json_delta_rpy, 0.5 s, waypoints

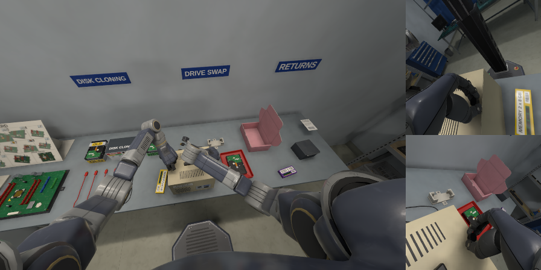R 453 -107 994, 2 1 -100, 42 -91 0, 12, tips 16 34 124, 24 58 125, 7 63 125, -11 43 56, -22 42 51. L 455 113 994, 0 0 -100, 88 47 0, 11, tips 18 -35 124, 24 -60 125, 6 -63 125, -10 -43 56, -22 -42 51. Base. Head -10 52. Camera 109 -8 1679, 60 -11 -79, -17 -98 0

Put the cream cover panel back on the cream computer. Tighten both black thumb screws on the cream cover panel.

{"right": {"position": {"x": -4.1, "y": -1.8, "z": 0.7}, "rotation": {"roll": -0.6, "pitch": 1.1, "yaw": -21.5}, "grip": 0.18, "thumb": {"thumb_x": 0.4, "thumb_y": -2.8, "thumb_z": 0.2}, "index": {"index_x": -0.1, "index_y": 3.9, "index_z": 0.8}, "middle": {"middle_x": 0.1, "middle_y": 4.1, "middle_z": 0.4}, "ring": {"ring_x": 0.7, "ring_y": -0.5, "ring_z": -0.2}, "little": {"little_x": 0.4, "little_y": 0.0, "little_z": -0.1}}, "left": {"position": {"x": -0.6, "y": -3.6, "z": 0.0}, "rotation": {"roll": 0.3, "pitch": 0.1, "yaw": -21.4}, "grip": 0.18, "thumb": {"thumb_x": -0.3, "thumb_y": 3.9, "thumb_z": -0.1}, "index": {"index_x": -0.3, "index_y": -3.1, "index_z": 0.1}, "middle": {"middle_x": 0.1, "middle_y": -3.0, "middle_z": 0.0}, "ring": {"ring_x": -0.2, "ring_y": -0.3, "ring_z": -0.2}, "little": {"little_x": 0.7, "little_y": 0.8, "little_z": 0.6}}, "base": {"forward": -0.1, "left": -0.1, "turn_left": 0.0}}
